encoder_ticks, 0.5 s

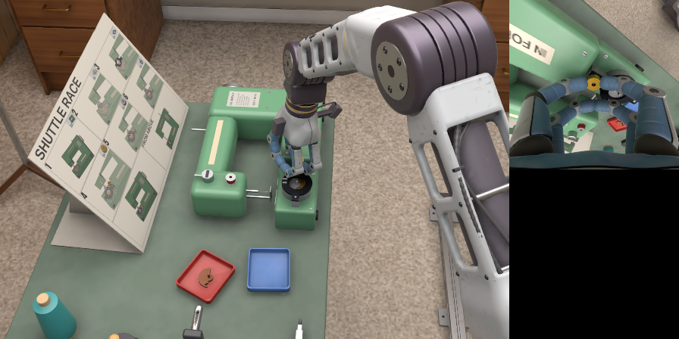R joints 61 45 88 11 49 167, 618 -532 90, 12 8 -99, -57 82 0, 14, tips 18 -15 131, 18 15 131, -18 6 130, -18 -6 130. Torso joints 410. Base. Camera 550 275 999, 11 -65 -75, -99 -12 -4
2742,2557,3046,2177,2603,3946,14,18,-15,131,18,15,131,-18,6,130,-18,-6,130,410,0,0,2048

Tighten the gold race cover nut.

2743,2558,3043,2175,2613,3888,31,18,-23,131,18,24,131,-18,19,130,-18,-19,130,410,0,0,2048
